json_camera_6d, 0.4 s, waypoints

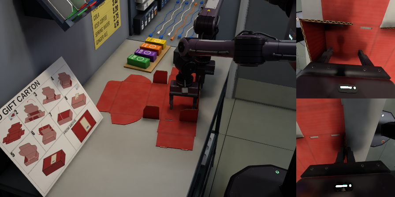R 227 -60 1493, -1 80 60, 98 11 -13, 11. L 145 37 1413, 1 80 60, -99 -10 14, 83. Base. Camera 891, -1 -80 -60
{"right": {"position": [0.227, -0.060, 1.493], "rotation": [0.174, -0.587, 0.791, 0.985, 0.111, -0.134], "gripper": 0.011}, "left": {"position": [0.145, 0.037, 1.413], "rotation": [-0.170, 0.589, -0.790, -0.985, -0.097, 0.140], "gripper": 0.083}, "base": [0.000, 0.000, 0.000]}

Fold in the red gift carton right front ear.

{"right": {"position": [0.230, -0.060, 1.492], "rotation": [0.168, -0.587, 0.792, 0.986, 0.100, -0.135], "gripper": 0.048}, "left": {"position": [0.145, 0.047, 1.420], "rotation": [-0.162, 0.590, -0.791, -0.987, -0.090, 0.135], "gripper": 0.084}, "base": [0.000, 0.000, 0.000]}
